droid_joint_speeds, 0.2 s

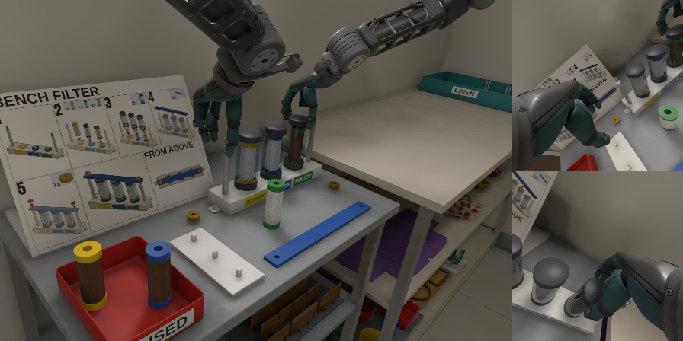R joints -5 42 -66 109 -28 -63 91, 262 -151 173, 0 0 -100, 99 -11 0, 64, tips 15 7 125, 24 86 126, 7 86 126, -10 41 64. L joints -19 59 -63 123 -38 -52 88, 175 194 217, 0 -1 -100, -98 17 0, 54, tips 15 -12 125, 24 -81 126, 7 -82 125, -10 -41 66. Torso joints 713. Base. Camera -324 630 487, 61 -66 -44, -70 -71 9

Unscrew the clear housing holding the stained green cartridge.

[-0.30, -0.82, 0.50, -0.30, -0.16, -1.24, 1.02, 0.33, 0.000, 0.000, 0.000, 0.000, 0.000, 0.000, 0.000, 0.000, 0.000, 0.000, 0.000, 0.000, 0.00, 0.00, 0.00, 0.00, 0.00, 0.00, 0.00, 0.44, 0.000, 0.000, 0.000, 0.000, 0.000, 0.000, 0.000, 0.000, 0.000, 0.000, 0.000, 0.000, 0.001, 0.000, 0.000, 0.00]
